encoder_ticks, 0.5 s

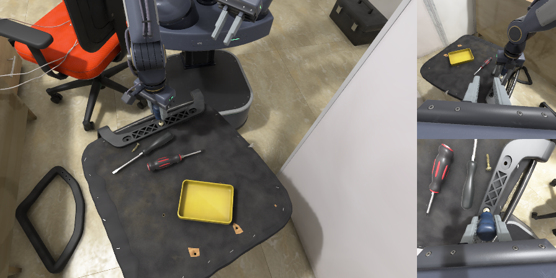R joints -8 38 -23 105 -10 36 46, 450 -274 629, 0 0 -100, -74 -67 1, 30. L joints -23 19 19 129 49 -14 113, 399 -77 837, 56 -59 -57, -73 -69 0, 26. Torso joints 297. Camera 943 -277 1275, -48 17 -86, 25 97 6
1960,2486,1788,3243,1930,2454,2568,30,1787,2266,2266,3511,2608,1893,3335,26,297

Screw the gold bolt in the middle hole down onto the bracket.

1834,2539,1605,3249,2163,2442,3116,0,1786,2265,2266,3510,2609,1894,3334,26,297
